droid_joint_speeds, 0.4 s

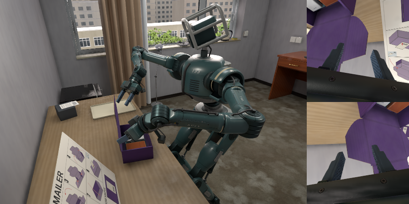R joints 111 44 -108 124 53 -51 69, 505 -74 989, 69 36 -63, -47 88 -1, 57. L joints 85 61 -78 89 111 -53 -32, 583 246 990, 46 -61 -64, 80 60 1, 56. Torso joints 317. Base. Camera 719 863 1437, -35 -83 -43, -91 41 -4

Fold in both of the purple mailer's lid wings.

[-0.18, -0.16, -0.01, -0.23, -0.15, 0.09, 0.02, 0.49, -0.09, -0.18, -0.04, -0.07, -0.12, 0.15, 0.06, 0.49, 0.000, 0.000, 0.000, 0.000]
